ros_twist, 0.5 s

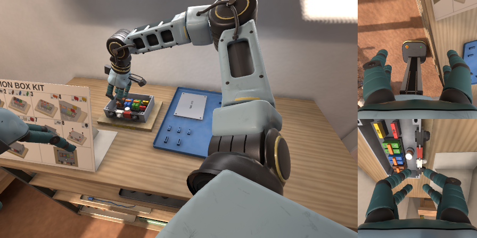R 560 -386 162, 36 5 -93, -33 94 -8, 22, tips 18 -19 131, 19 19 131, -19 19 131, -19 -19 131. L 409 -53 266, 0 0 -100, 0 -100 0, 112, tips 19 66 131, 19 -66 131, -19 -66 131, -19 66 131. Base. Head -59 45. Camera 96 -72 542, 36 -60 -71, -86 -51 0

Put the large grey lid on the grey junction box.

right_twist: {linear: {x: -0.045, y: -0.171, z: 0.076}, angular: {x: -0.09, y: -0.04, z: -0.47}}
right_gripper: {position: 0.022}
right_thumb: {thumb_x: 0.000, thumb_y: 0.000, thumb_z: 0.000}
right_index: {index_x: 0.000, index_y: 0.000, index_z: 0.000}
right_middle: {middle_x: 0.000, middle_y: 0.000, middle_z: 0.000}
right_ring: {ring_x: 0.000, ring_y: 0.000, ring_z: 0.000}
left_twist: {linear: {x: 0.000, y: 0.000, z: 0.000}, angular: {x: 0.00, y: 0.00, z: 0.00}}
left_gripper: {position: 0.112}
left_thumb: {thumb_x: 0.000, thumb_y: 0.000, thumb_z: 0.000}
left_index: {index_x: 0.000, index_y: 0.000, index_z: 0.000}
left_middle: {middle_x: 0.000, middle_y: 0.000, middle_z: 0.000}
left_ring: {ring_x: 0.000, ring_y: 0.000, ring_z: 0.000}
cmd_vel: {linear: {x: 0.000, y: 0.000}, angular: {z: 0.000}}
head: {pan: 0.00, tilt: 0.00}
